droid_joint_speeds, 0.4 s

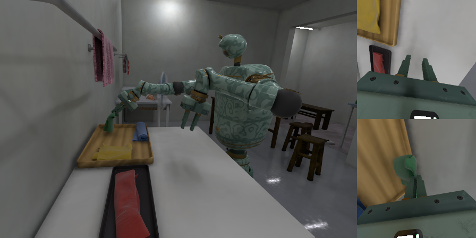R joints 85 2 -70 48 50 -71 -19, 769 -48 130, 76 -1 -65, 65 2 76, 5. L joints 84 72 -66 126 117 -107 -4, 445 309 152, 26 -7 -96, -96 -1 -26, 31. Torso joints 298. Base. Camera 661 1030 386, -23 -94 -26, -97 22 6

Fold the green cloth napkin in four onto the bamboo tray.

[0.01, -0.02, 0.00, -0.05, 0.00, 0.03, -0.03, 0.95, 0.00, 0.00, 0.00, 0.00, 0.00, 0.00, 0.00, 0.72, 0.000, 0.000, 0.000, 0.000]
